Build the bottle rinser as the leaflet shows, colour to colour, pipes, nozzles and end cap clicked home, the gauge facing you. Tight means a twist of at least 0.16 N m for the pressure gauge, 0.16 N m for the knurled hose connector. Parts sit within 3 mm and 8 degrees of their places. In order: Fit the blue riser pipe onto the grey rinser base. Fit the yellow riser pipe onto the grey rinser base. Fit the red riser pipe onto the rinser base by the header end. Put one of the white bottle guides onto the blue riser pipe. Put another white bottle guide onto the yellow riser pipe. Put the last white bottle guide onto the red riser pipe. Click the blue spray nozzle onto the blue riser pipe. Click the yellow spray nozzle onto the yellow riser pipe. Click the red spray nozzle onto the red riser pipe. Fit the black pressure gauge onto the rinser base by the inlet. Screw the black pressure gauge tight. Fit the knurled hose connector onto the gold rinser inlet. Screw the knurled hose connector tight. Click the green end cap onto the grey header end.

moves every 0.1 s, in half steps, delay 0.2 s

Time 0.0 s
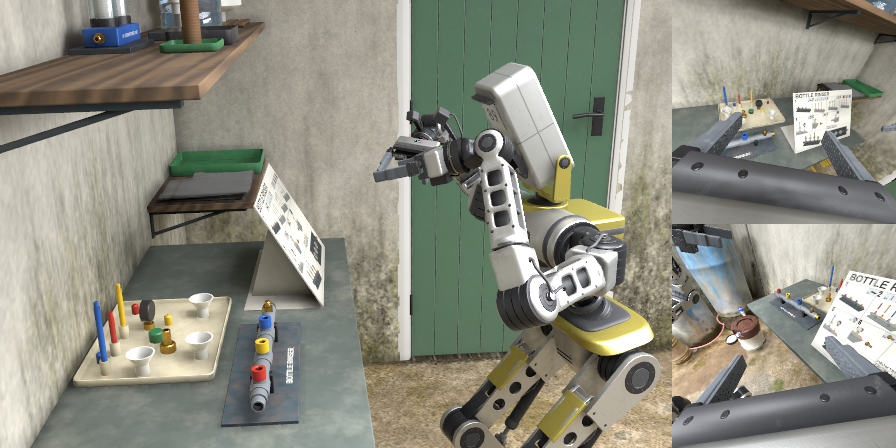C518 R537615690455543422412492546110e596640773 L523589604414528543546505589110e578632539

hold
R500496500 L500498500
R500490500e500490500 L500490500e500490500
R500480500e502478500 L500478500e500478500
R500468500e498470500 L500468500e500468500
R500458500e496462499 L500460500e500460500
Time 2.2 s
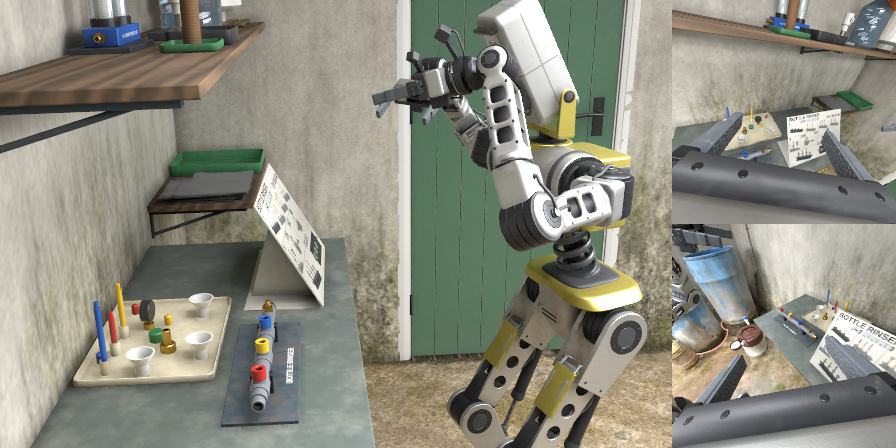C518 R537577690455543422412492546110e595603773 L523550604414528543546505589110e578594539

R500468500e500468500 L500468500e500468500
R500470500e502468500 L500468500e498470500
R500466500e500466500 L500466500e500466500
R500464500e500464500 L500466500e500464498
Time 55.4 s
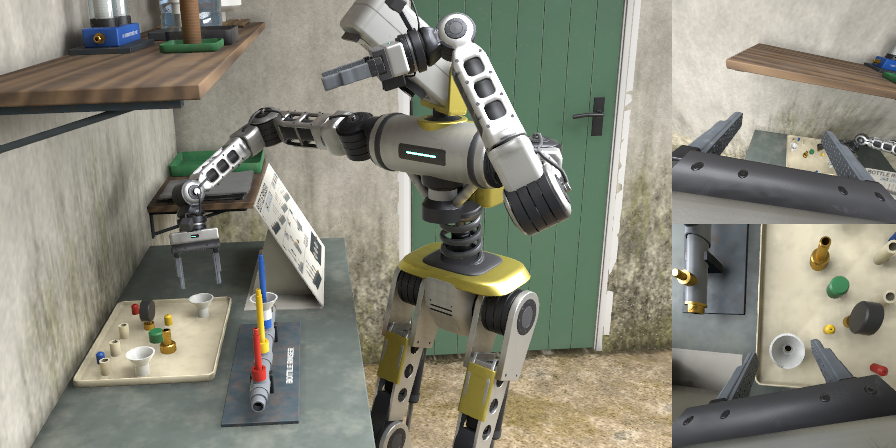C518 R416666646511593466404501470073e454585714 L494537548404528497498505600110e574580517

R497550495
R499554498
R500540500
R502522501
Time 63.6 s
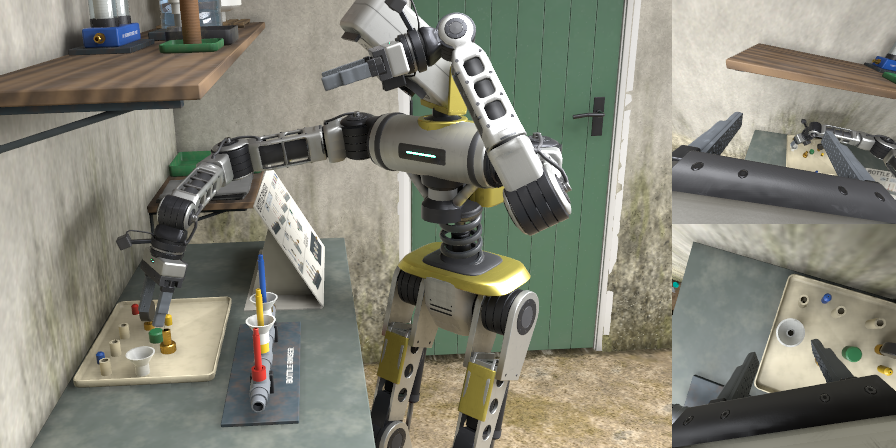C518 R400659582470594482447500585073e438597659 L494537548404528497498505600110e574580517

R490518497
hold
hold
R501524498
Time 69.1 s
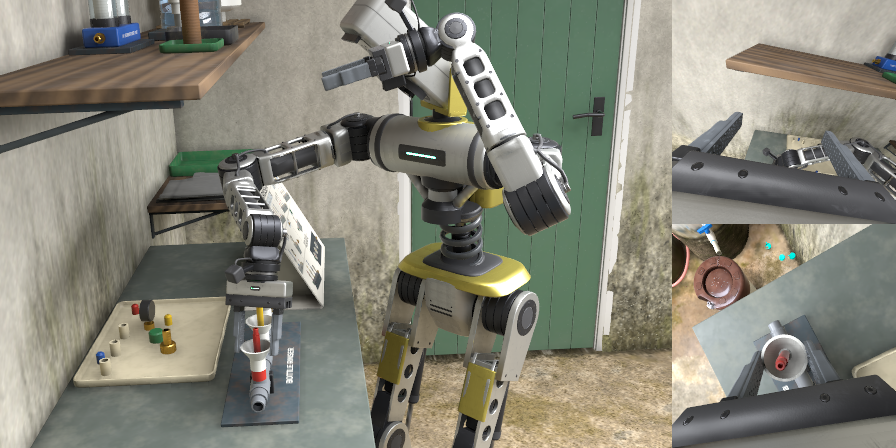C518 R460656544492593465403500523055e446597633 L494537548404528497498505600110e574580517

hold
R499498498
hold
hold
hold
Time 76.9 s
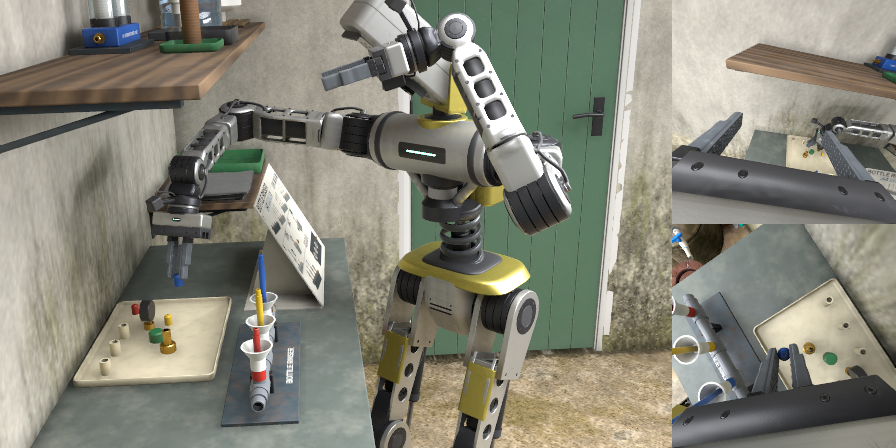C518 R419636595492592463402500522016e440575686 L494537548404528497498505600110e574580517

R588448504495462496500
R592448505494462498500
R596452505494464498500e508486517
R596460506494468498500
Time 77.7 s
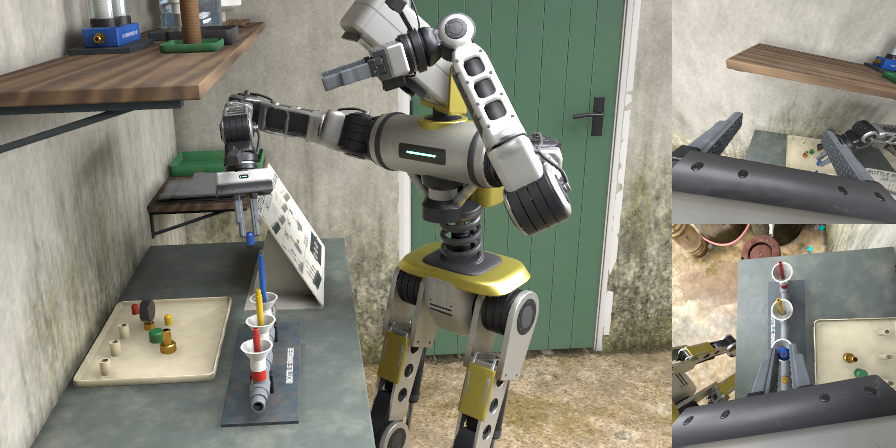C518 R457619597512589457404500473016e443573693 L494537548404528497498505600110e574580517

hold
hold
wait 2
R500512500
R500524500498500499500
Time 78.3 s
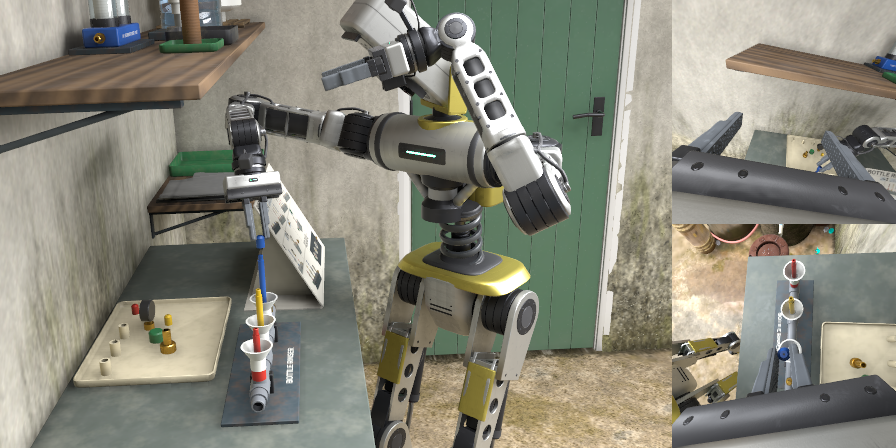C518 R459621597513589457404500470016e443573693 L494537548404528497498505600110e574580517

R498528501
R498524501
R500514500
R502508501500500500500
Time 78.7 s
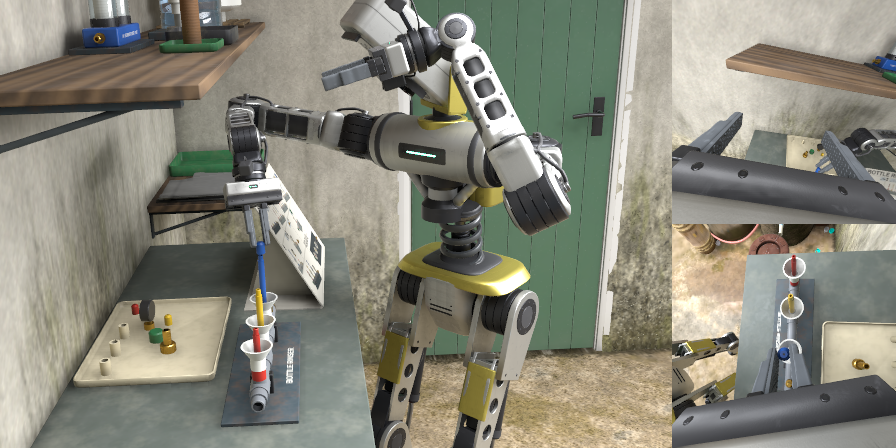C518 R458625598514589456404500470016e443575693 L494537548404528497498505600110e574580517

hold
hold
R500510500
R500516500
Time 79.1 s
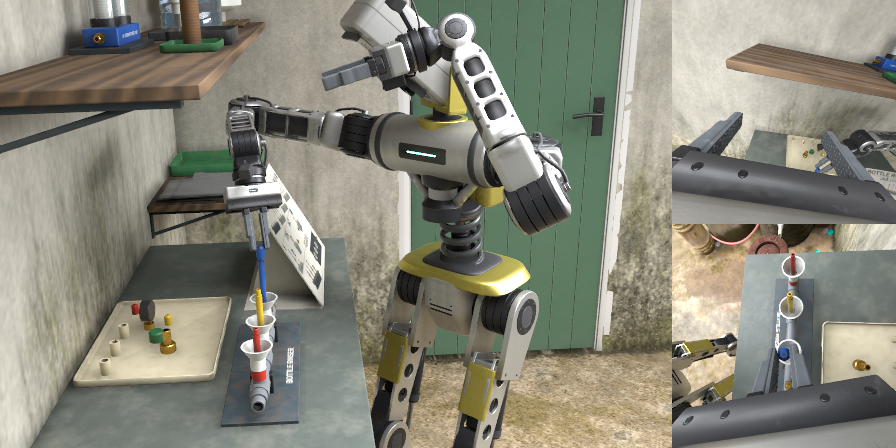C518 R458626597513588455404500471016e443575694 L494537548404528497498505600110e574580517

R499522502
R501524502
R502522501
hold
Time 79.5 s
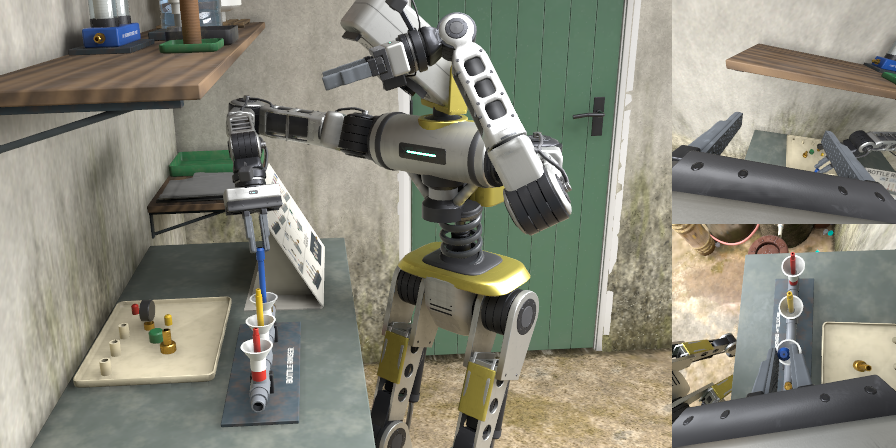C518 R458628597514588455404500471016e443576694 L494537548404528497498505600110e574580517

hold
hold
R499508502
R499498502
hold
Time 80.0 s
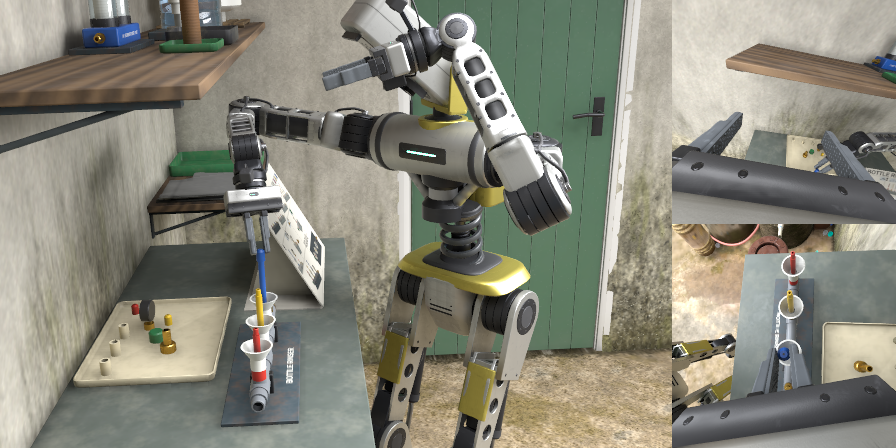C518 R458628597513588455404499471016e443576694 L494537548404528497498505600110e574580517

hold
hold
hold
R500498500500500500518
hold
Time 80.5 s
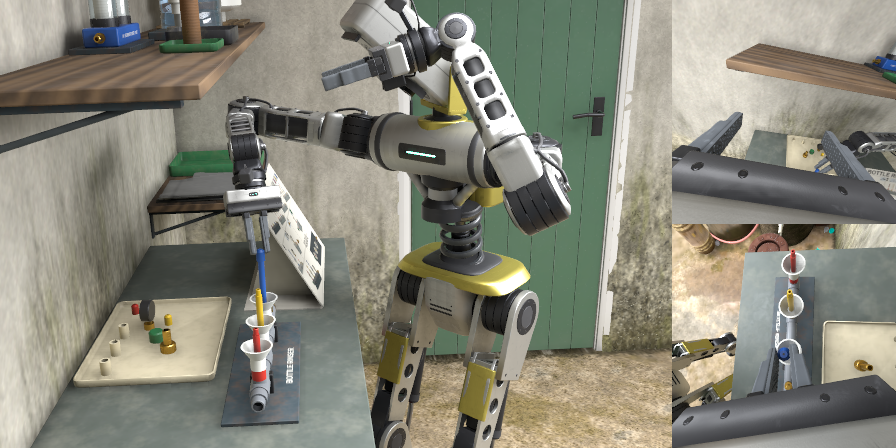C518 R458628597514589456404500470016e443576694 L494537548404528497498505600110e574580517

hold
R500498500
R500494500
R500472500
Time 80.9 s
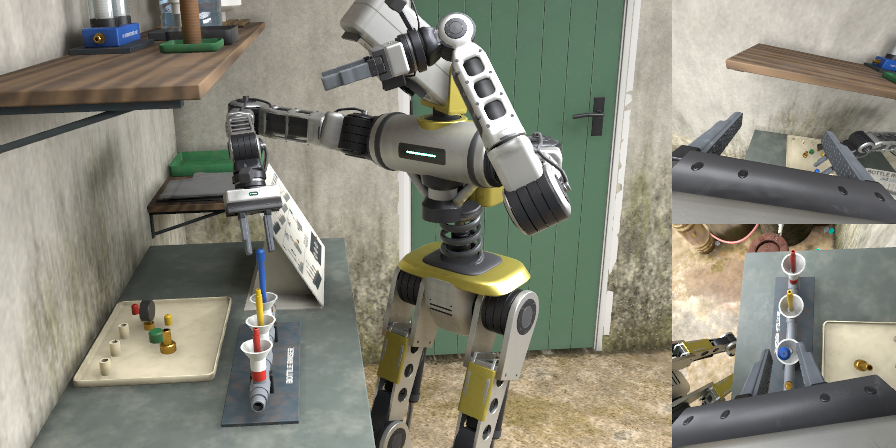C518 R458628598514589456404500470034e443576694 L494537548404528497498505600110e574580517

R493450502501504498500
R461464520507516498500
R428494540512528495500
R415526551514536494500
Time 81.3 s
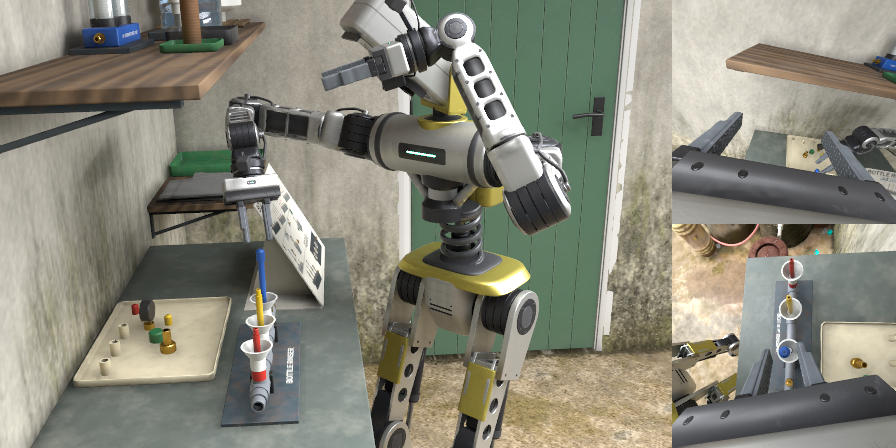C518 R455620599512589457403501475034e444574695 L494537548404528497498505600110e574580517

R414546553514542494500e513512527
R417558551516546494500
R417558549516550494500
R419562552516552496500
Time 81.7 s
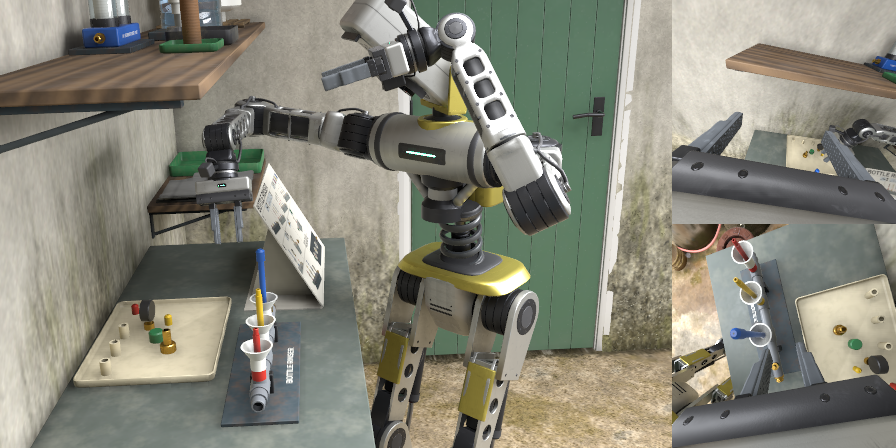C518 R436628610505593464400508506034e446577701 L494537548404528497498505600110e574580517

R419562552515554498500
R421564550515554500500
R422566548513554499500
R424568549510552501500
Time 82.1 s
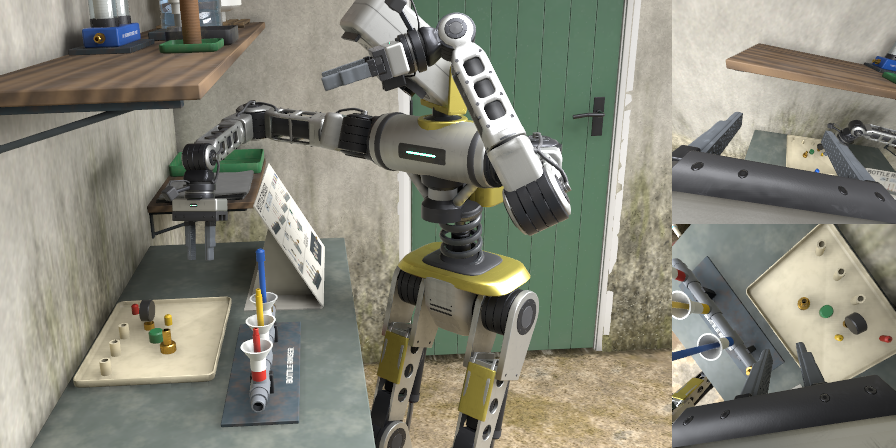C518 R419642621495597475411507546034e447580702 L494537548404528497498505600110e574580517

R428570548507550504500
R435574546507546504500e493504481
R442576542505540504500e488504476
R459568528503528505500
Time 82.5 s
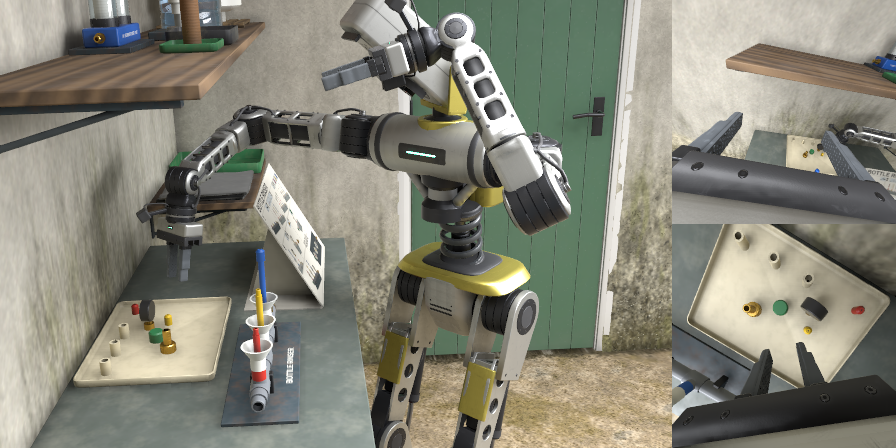C518 R403658632487598485435503576034e445582700 L494537548404528497498505600110e574580517

R479558517503516503500
R492532506501508502500
R498510501
hold
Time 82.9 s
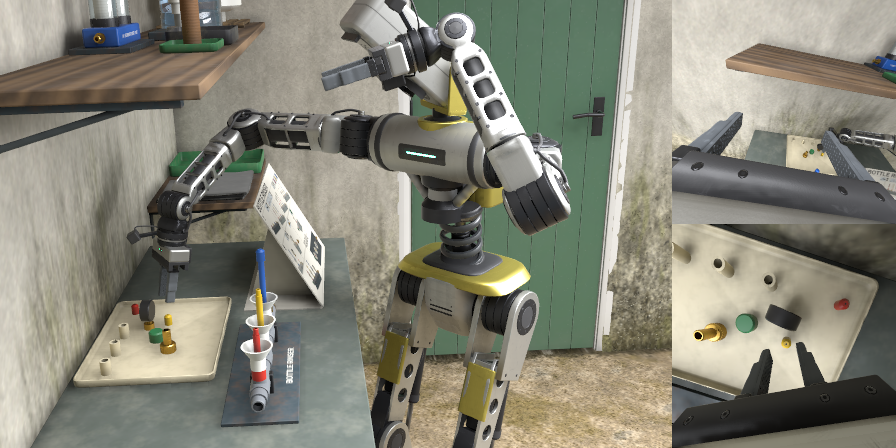C518 R397670636483598489447500585034e443584695 L494537548404528497498505600110e574580517

R500500500
R500504500
R498528499500498500500
R498554499
R500558500500498500500
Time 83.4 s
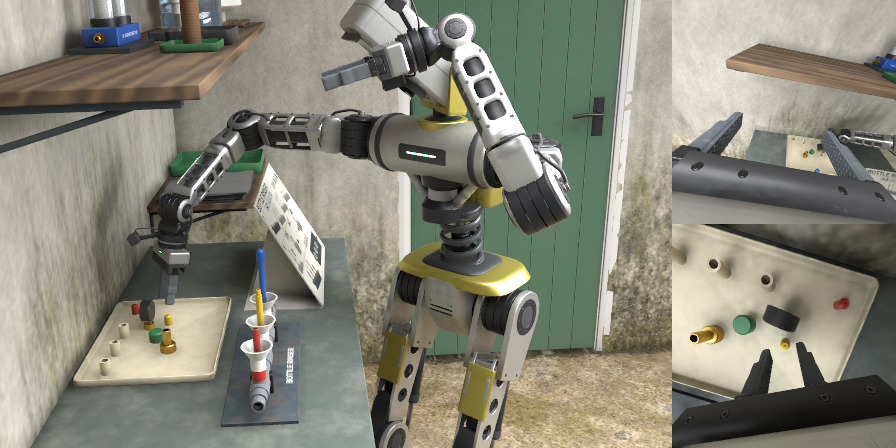C518 R397671636482598489447500585034e443584694 L494537548404528497498505600110e574580517

R500546500
R500524500
R500508500
hold
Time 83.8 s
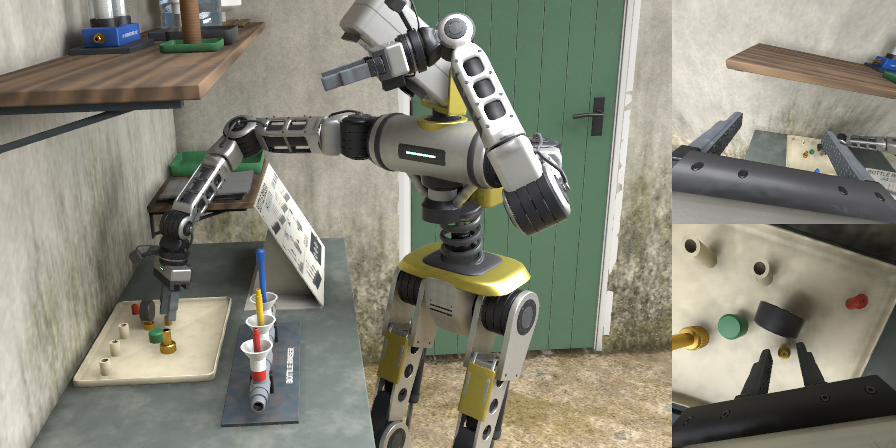C518 R397682636483598489446500584034e441587690 L494537548404528497498505600110e574580517

R500500500
R500500500500500500466
hold
hold
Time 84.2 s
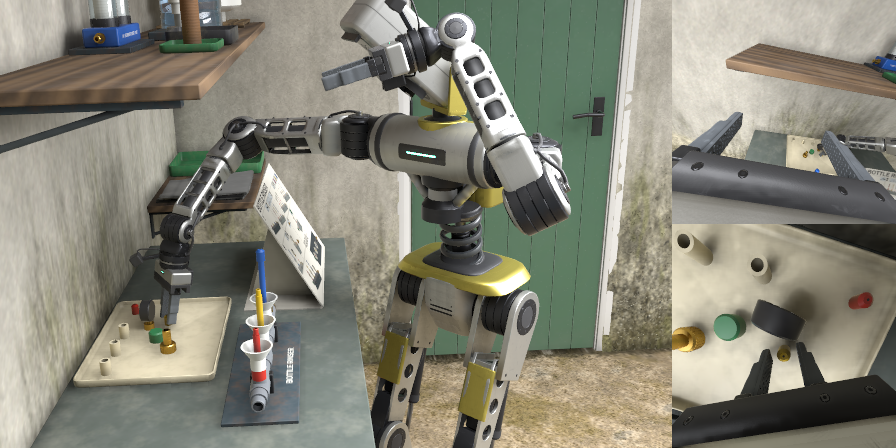C518 R397682636483598489446500584017e441587690 L494537548404528497498505600110e574580517

hold
R500496500
R502472499
R507446496
R525426484500494500500
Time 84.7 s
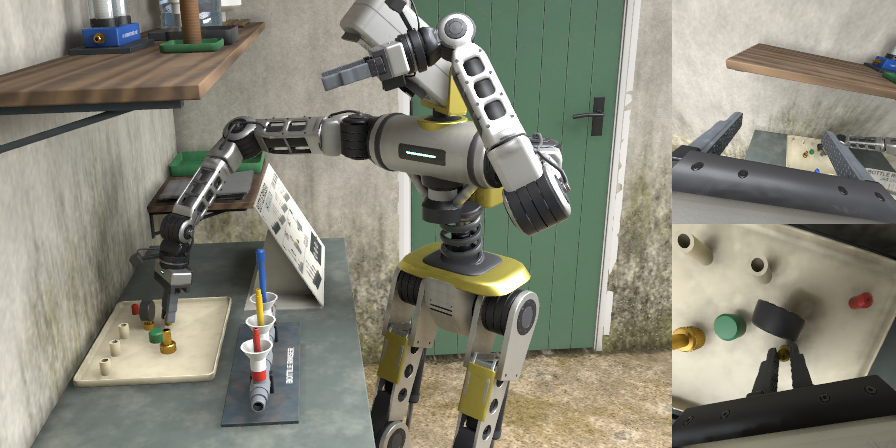C518 R397681636483598489446500584016e442587692 L494537548404528497498505600110e574580517

R543420473500488500500
R553424461501484498500
R559432454502482499500
R563436447502480499500
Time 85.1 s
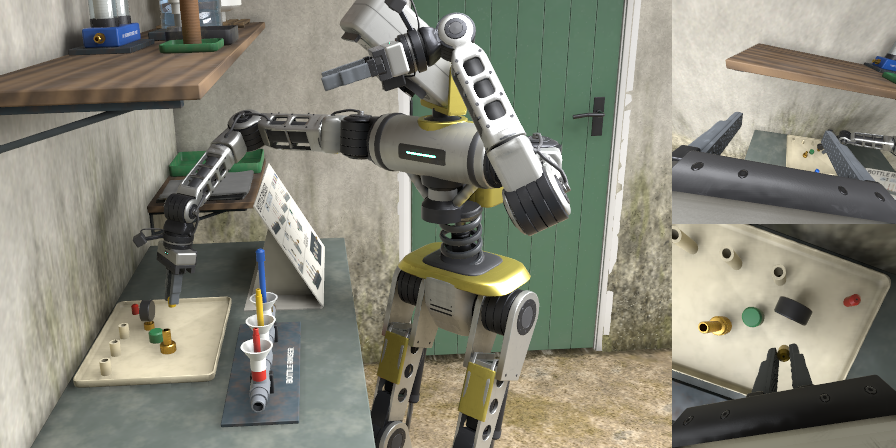C518 R404665632483598487441500581016e444583698 L494537548404528497498505600110e574580517

R564440443501478498500
R563442439501476498500
R564444437501474498500
R564448435501472498500
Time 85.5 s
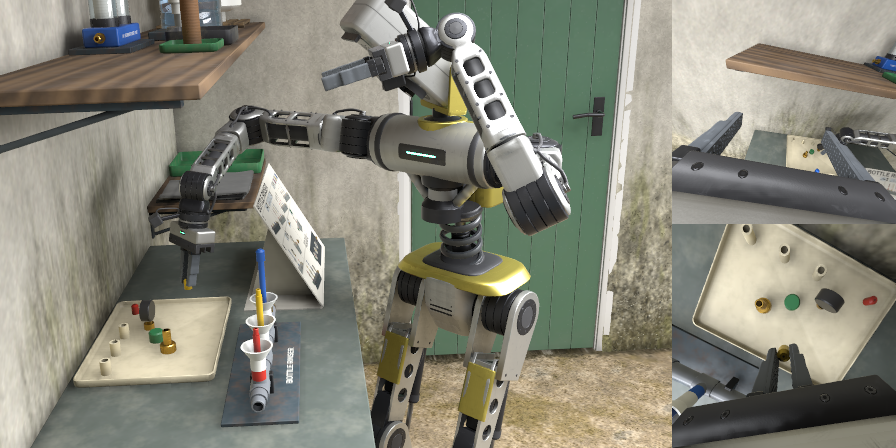C518 R417652621486598486429500570016e443580695 L494537548404528497498505600110e574580517

R562450435501472498500
R563452433499474498500
R563454431498474499500e488472440
R564454429500474500500e489468435
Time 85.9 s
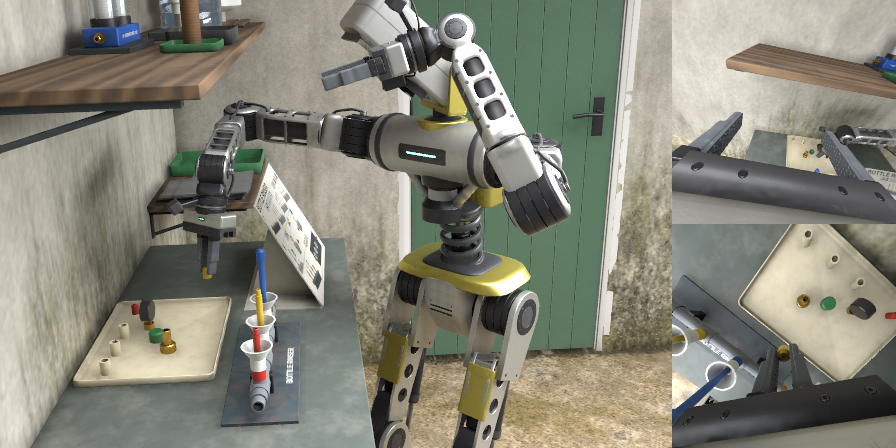C518 R431640606489598484416500554016e440576685 L494537548404528497498505600110e574580517

R562456428500476500500e493470429
R561460426498476499500e498470427
R561464424498478499500e501474423
R562472422498480499500e505482418
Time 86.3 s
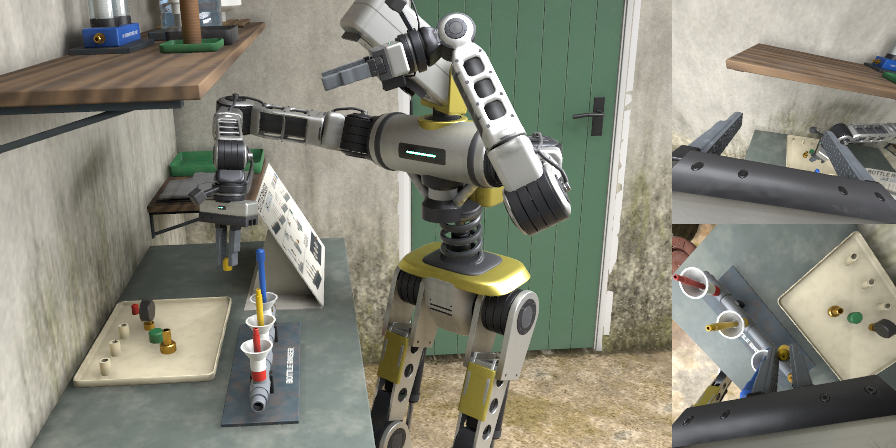C518 R445630591493598482407500538016e438569670 L494537548404528497498505600110e574580517

R557486425498484499500e508488421
R541510443498488499500e509496440
R524528465e505508462
R511522484498498499500
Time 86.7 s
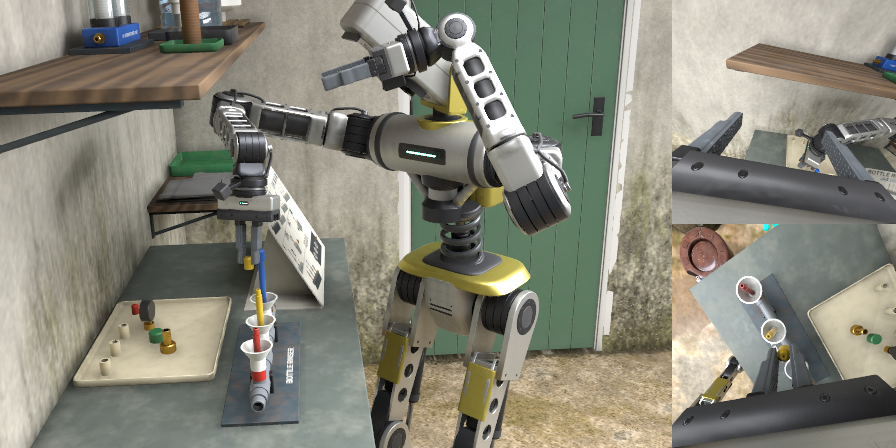C518 R457626575495598480403500524016e440566653 L494537548404528497498505600110e574580517

R501508496
hold
hold
R500512500
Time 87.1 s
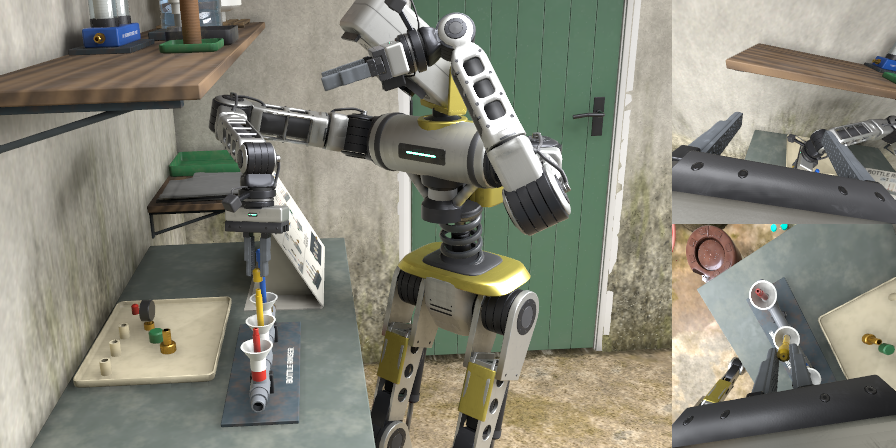C518 R459629572496598480403501523016e440567651 L494537548404528497498505600110e574580517

R499522502501500502500
R499528502
R500524500
R500516500
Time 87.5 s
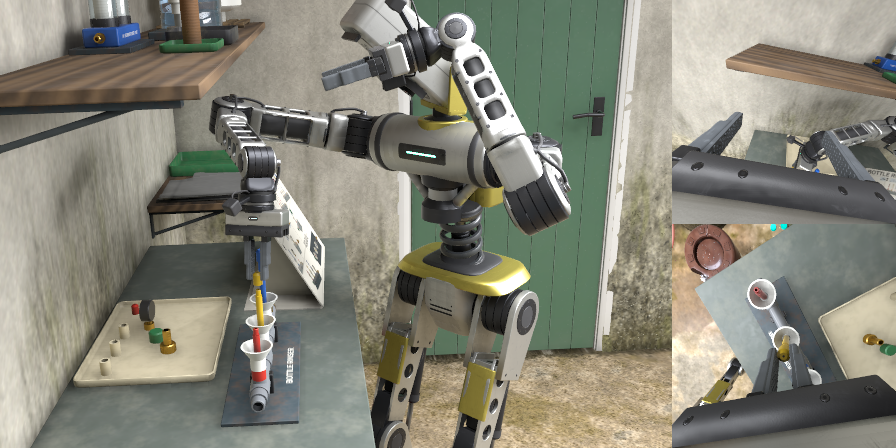C518 R459633572495598480403500523016e440569651 L494537548404528497498505600110e574580517

hold
hold
hold
R499512502
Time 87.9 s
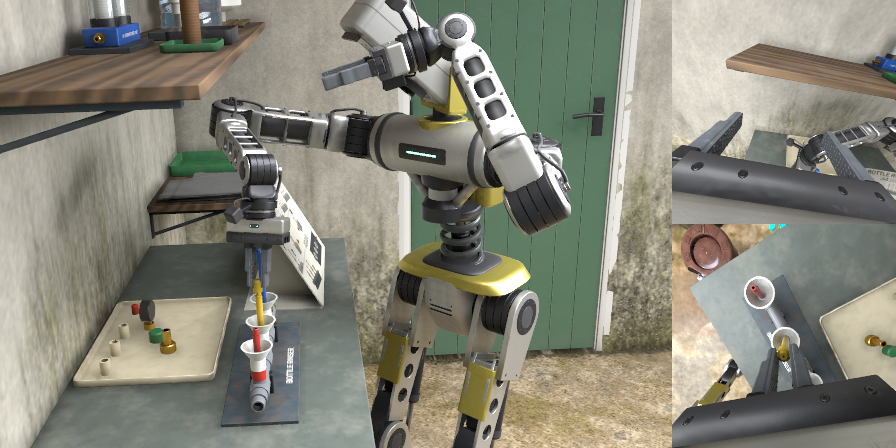C518 R459635572495598480403499522016e440570650 L494537548404528497498505600110e574580517

R499518502
R499522502
R499526502
hold
hold
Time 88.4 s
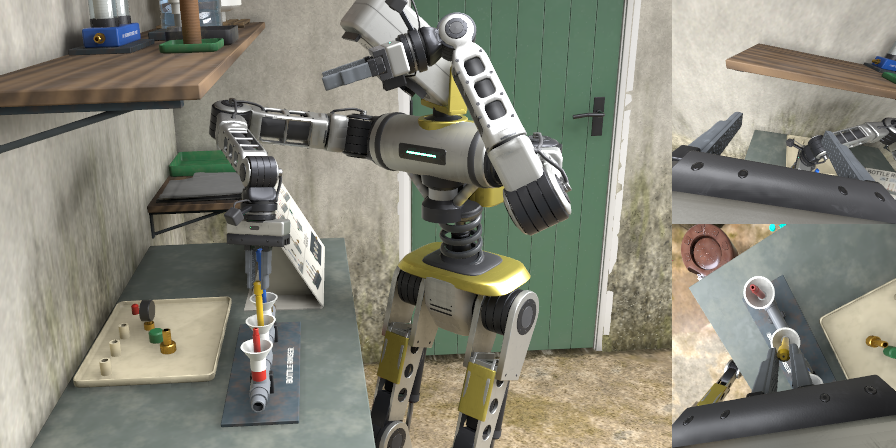C518 R459636572495598479403499522016e439571650 L494537548404528497498505600110e574580517

R499506502
R499498502
R499496502
hold
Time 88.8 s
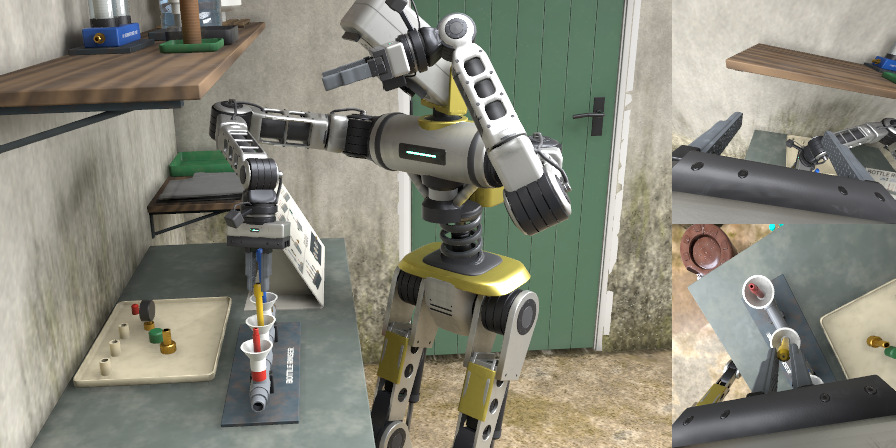C518 R459637572495598480403500522016e439571650 L494537548404528497498505600110e574580517

hold
R499496502500500500518
hold
hold
hold
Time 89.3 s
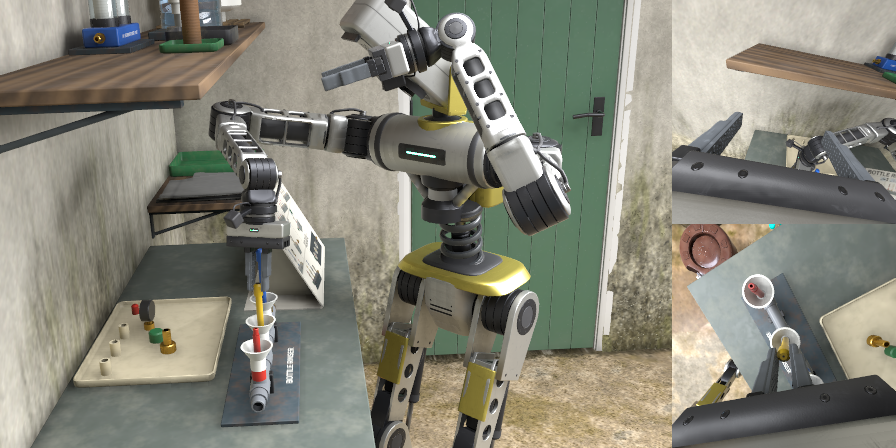C518 R459637572495598480403500523034e439571651 L494537548404528497498505600110e574580517

R500484500
R498456499
R481448515500504500500
R451466546500512500500
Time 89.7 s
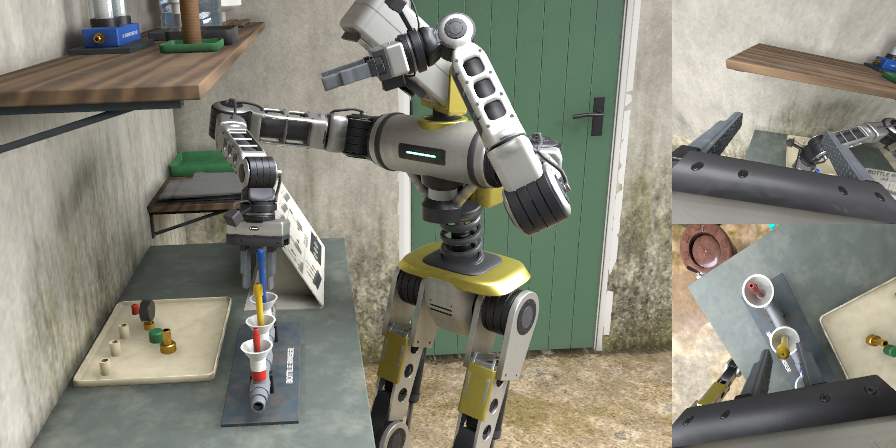C518 R459634572495598480403500522034e440569651 L494537548404528497498505600110e574580517

R431490568500518500500e492498579
R422510576501522502500
R420522575501524502500
R422530576501526502500
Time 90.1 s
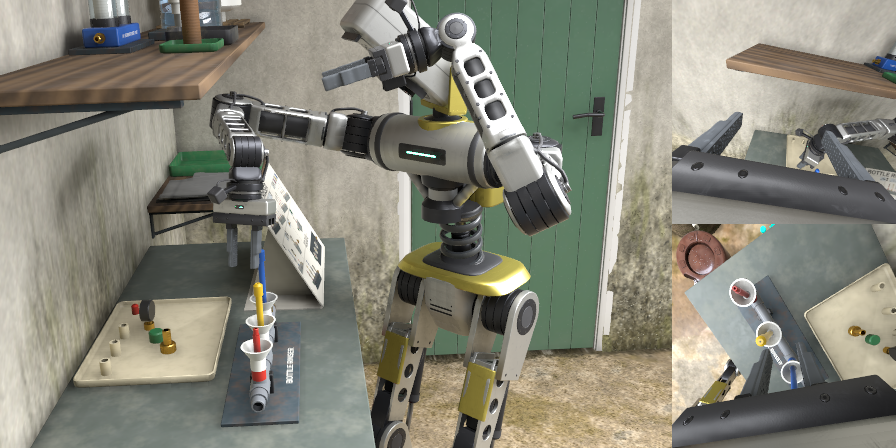C518 R448628582493598480405499532034e438568666 L494537548404528497498505600110e574580517

R422532576499528502500
R423532574499530504500
R421532573499530504500
R421534573499530504500e514514554
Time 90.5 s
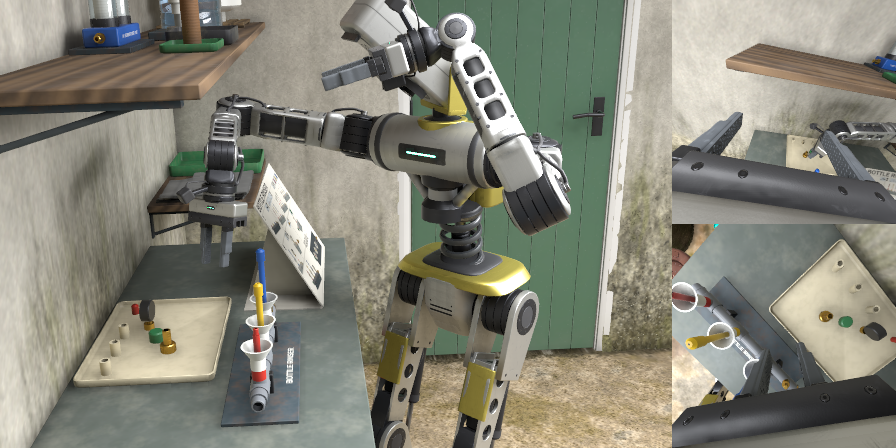C518 R431634599488598482414498551034e439574682 L494537548404528497498505600110e574580517

R423534574499530504500
R423534572496532505500
R423536574497532503500
R423538574497530503500
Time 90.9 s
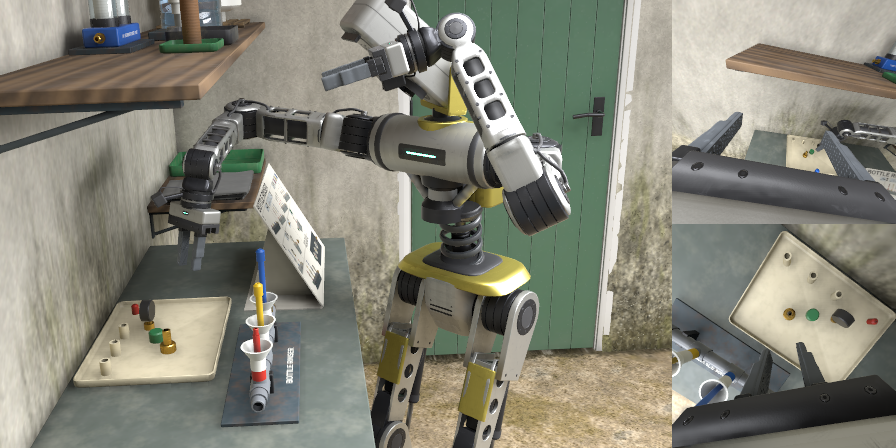C518 R414641615481597485428497569034e443578694 L494537548404528497498505600110e574580517

R423538572496530505500
R426540570496530505500
R426542570496528505500
R424544570496524505500
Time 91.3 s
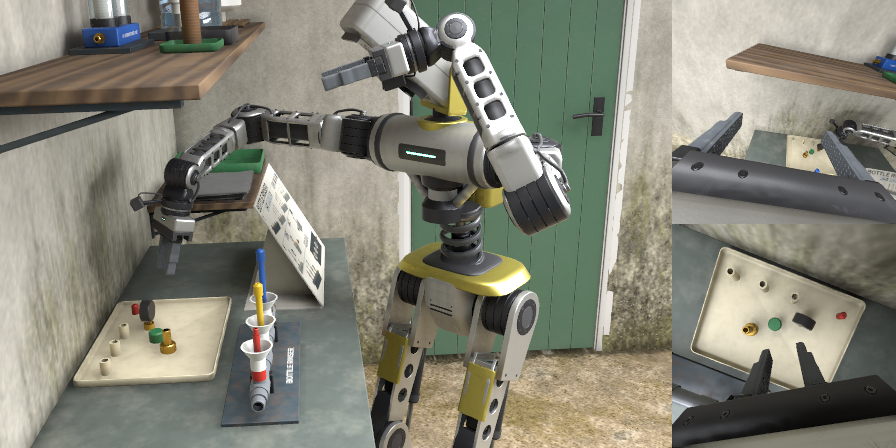C518 R397650631475596487446497584034e445582700 L494537548404528497498505600110e574580517

R426546569495522505500
R430552563495522505500e494508490
R442556552497518503500e488506478
R461554535497512503500
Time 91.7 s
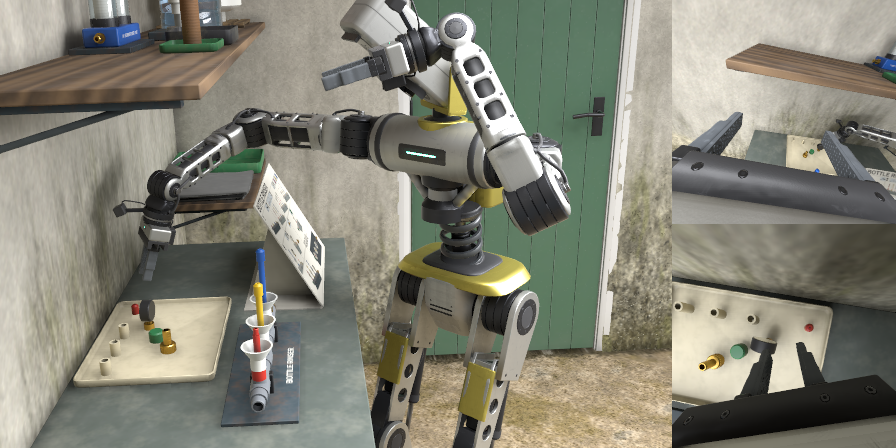C518 R381660646470595489462499593034e445584700 L494537548404528497498505600110e574580517

R479540517
R492518506499502502500
hold
hold
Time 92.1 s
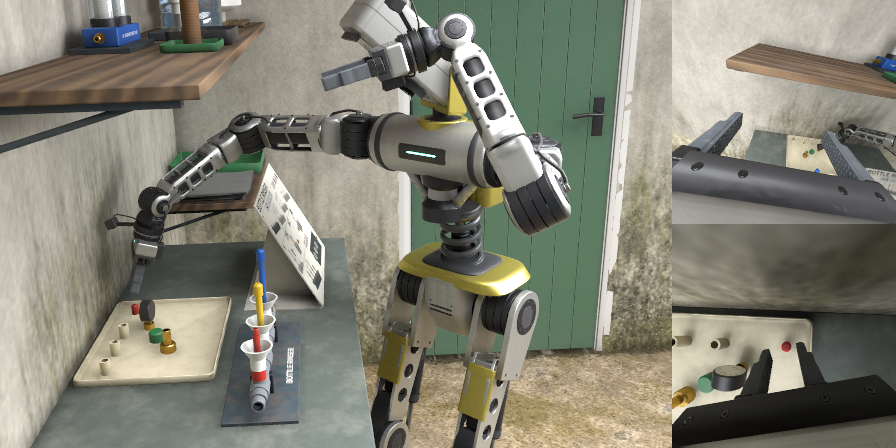C518 R373670653468594489469500595034e443586696 L494537548404528497498505600110e574580517

hold
R501530498
R501556498500502500500
R501560498
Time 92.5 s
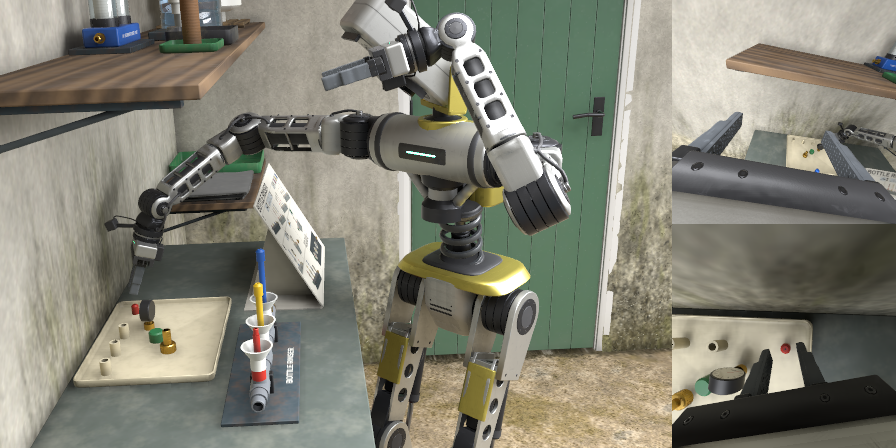C518 R373670653467594489470500595034e443587695 L494537548404528497498505600110e574580517

R501546498
R501526498
R500508500
hold
